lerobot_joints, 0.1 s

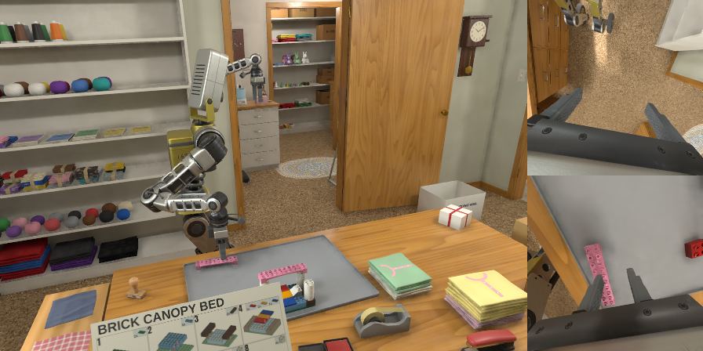R joints -58 4 66 135 -127 98 -33, 23 -446 82, 0 -1 -100, -7 -100 1, 42. L joints -14 139 35 80 136 -106 19, 386 338 527, 0 0 -100, 0 100 0, 110. Torso joints 428. Base. Camera -92 -1557 795, 24 91 -35, 96 -27 -4
{"right_j1.pos": -58.4, "right_j2.pos": 3.7, "right_j3.pos": 65.7, "right_j4.pos": 135.5, "right_j5.pos": -127.3, "right_j6.pos": 98.1, "right_j7.pos": -32.8, "right_grip.pos": 38, "left_j1.pos": -14.3, "left_j2.pos": 138.5, "left_j3.pos": 34.5, "left_j4.pos": 80.2, "left_j5.pos": 135.8, "left_j6.pos": -106.3, "left_j7.pos": 18.7, "left_grip.pos": 100, "t1.pos": 427.9, "forward.pos": 0.0, "left.pos": 0.0, "turn_left.pos": 0.0}

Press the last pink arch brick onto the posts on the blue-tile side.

{"right_j1.pos": -57.3, "right_j2.pos": -5.9, "right_j3.pos": 63.0, "right_j4.pos": 138.0, "right_j5.pos": -132.9, "right_j6.pos": 96.4, "right_j7.pos": -37.1, "right_grip.pos": 41, "left_j1.pos": -14.3, "left_j2.pos": 138.5, "left_j3.pos": 34.5, "left_j4.pos": 80.3, "left_j5.pos": 135.8, "left_j6.pos": -106.2, "left_j7.pos": 18.7, "left_grip.pos": 100, "t1.pos": 428.8, "forward.pos": 0.0, "left.pos": 0.0, "turn_left.pos": 0.0}
